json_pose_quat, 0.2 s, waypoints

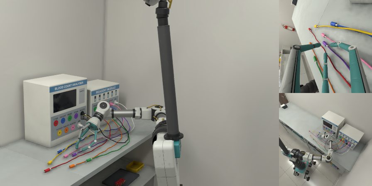R 570 -257 939, 26 75 -61, -20 -58 -79, 38, tips 0 -26 200, 22 13 200, -22 13 199. Base. Camera -2 1280 1660, 15 -96 -23, -98 -17 6
{"arm": {"position": [0.570, -0.257, 0.939], "rotation": [0.435, -0.885, 0.150, -0.072], "gripper": 0.038, "thumb": [0.000, -0.026, 0.200], "index": [0.022, 0.013, 0.200], "middle": [-0.022, 0.013, 0.199]}, "base": [0.000, 0.000, 0.000]}

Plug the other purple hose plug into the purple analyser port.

{"arm": {"position": [0.577, -0.236, 0.921], "rotation": [0.434, -0.884, 0.155, -0.075], "gripper": 0.022, "thumb": [0.000, -0.016, 0.200], "index": [0.015, 0.009, 0.200], "middle": [-0.015, 0.009, 0.199]}}
